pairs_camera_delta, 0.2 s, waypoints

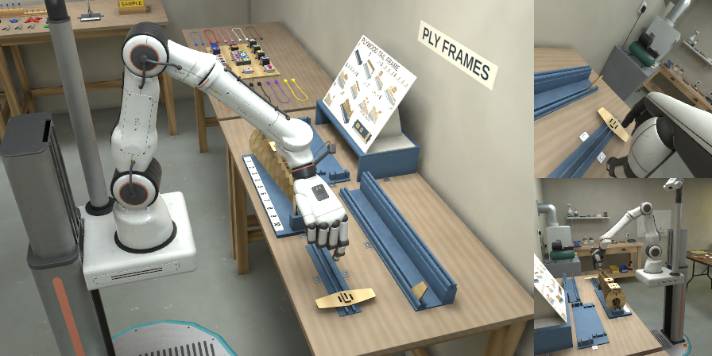R 155 173 1374, 1 83 56, 51 48 -71, 46, tips 21 20 177, 21 113 178, 9 62 105, -14 57 93, -31 56 84. Base. Camera 1051, 0 -83 -56

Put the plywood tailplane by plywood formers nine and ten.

position x=+12 y=+47 z=-24 rotation rx=-1.0 ry=+6.4 rz=+4.0 grip=+1 thumb thumb_x=+0 thumb_y=+0 thumb_z=+0 index index_x=+0 index_y=+0 index_z=+0 middle middle_x=+0 middle_y=+0 middle_z=-1 ring ring_x=+0 ring_y=+0 ring_z=+0 little little_x=+0 little_y=+0 little_z=+0
